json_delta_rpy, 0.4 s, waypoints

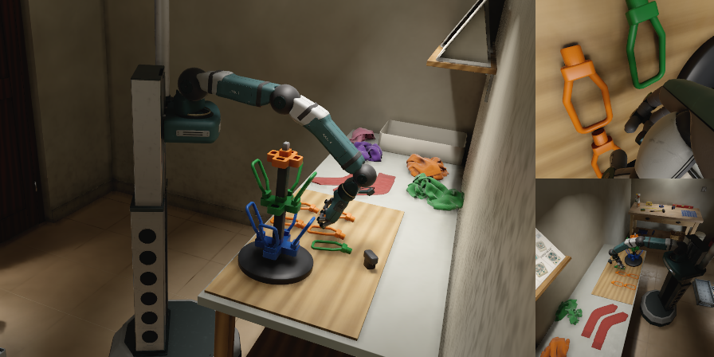R 507 -224 942, -33 81 -48, -39 -58 -71, 14, tips 17 27 106, 17 68 107, 6 43 74. Base. Camera 64 -1761 1727, 14 91 -39, 99 -13 7

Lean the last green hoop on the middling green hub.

{"arm": {"position": {"x": -9.3, "y": -21.7, "z": -11.5}, "rotation": {"roll": -16.7, "pitch": 5.8, "yaw": -28.4}, "thumb": {"thumb_x": 0.0, "thumb_y": 0.1, "thumb_z": -0.1}, "index": {"index_x": 0.0, "index_y": 0.0, "index_z": -0.1}, "middle": {"middle_x": 0.0, "middle_y": 0.0, "middle_z": 0.1}}}
